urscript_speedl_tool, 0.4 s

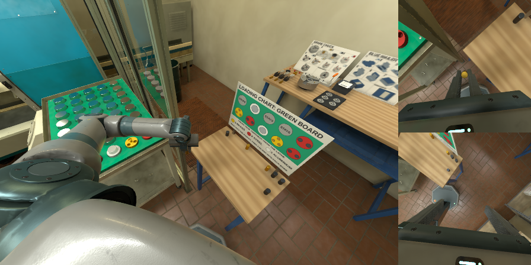R 443 279 23, 0 100 0, 91 0 -42, 128. L -68 636 409, 0 96 27, 100 -1 1, 19. Base. Head 25 50. Camera 763, 0 77 64, 100 0 0

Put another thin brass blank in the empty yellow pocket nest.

speedl(in_tool([0.000, -0.001, 0.000, 0.00, 0.00, 0.00]), a=5) # right
rq_move(0) # right
speedl(in_tool([0.033, -0.238, 0.012, 0.09, 0.00, -0.35]), a=5) # left
rq_move(254) # left
set_base([0.000, 0.000, 0.000])
set_head([0.00, 0.00])
